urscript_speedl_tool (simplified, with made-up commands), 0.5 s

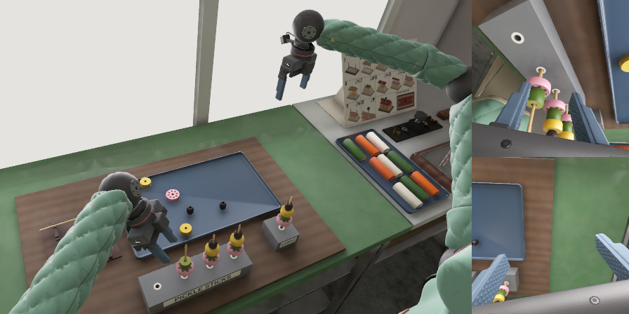R 252 611 999, 0 100 0, 73 0 69, 110. L -70 795 511, 50 87 -7, 14 0 99, 50. Base. Camera 1809, 8 67 73, 99 -12 0

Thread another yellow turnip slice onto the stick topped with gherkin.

right: speedl(in_tool([0.002, 0.004, 0.002, 0.00, 0.00, 0.00]), a=5)
right: rq_move(0)
left: speedl(in_tool([0.025, 0.214, 0.074, 0.05, 0.00, 0.08]), a=5)
left: rq_move(140)
set_base([0.000, 0.000, 0.000])
